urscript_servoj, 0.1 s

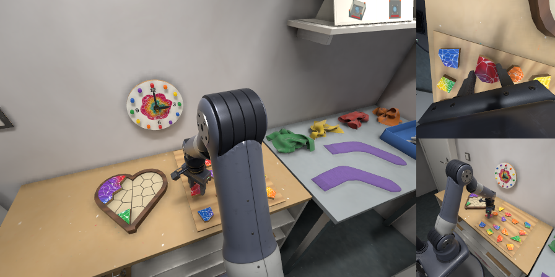R joints -1 36 96 0 48 -121, 479 9 68, -1 0 -100, 84 54 -1, 48. Torso joints 472. Base. Camera 22 125 710, 73 -26 -63, -34 -94 0
servoj([-0.0216, 0.6325, 1.6717, -0.0042, 0.8448, -2.1192])
rq_move(144)
set_torso([0.472])
set_base([0.000, 0.000, 0.0000])

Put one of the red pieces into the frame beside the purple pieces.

servoj([-0.0846, 0.6498, 1.6083, -0.0014, 0.8923, -1.8400])
rq_move(166)
